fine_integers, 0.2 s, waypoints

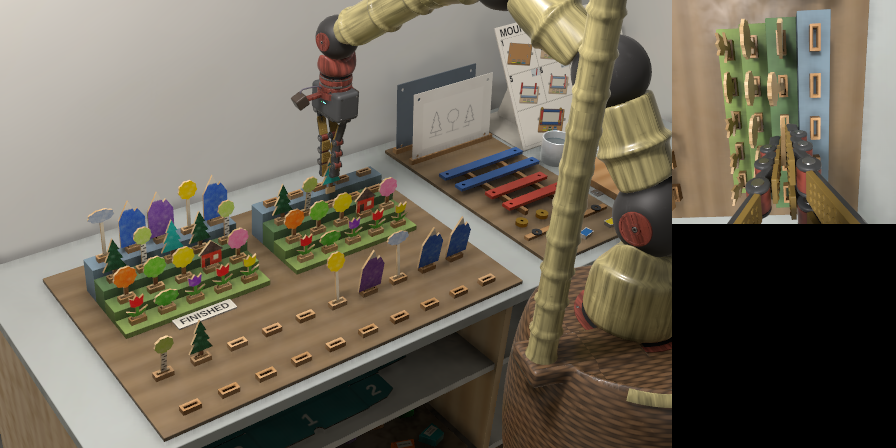R 636 328 154, -1 0 -100, 95 33 -1, 3. Base. Camera -1031 849 1155, 80 -26 -55, -28 -96 4
63619,32840,15355,-18170,-25504,54,299,0,0,0

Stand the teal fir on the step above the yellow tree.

63730,32867,13948,-18204,-25565,-35,0,4,-6,-1
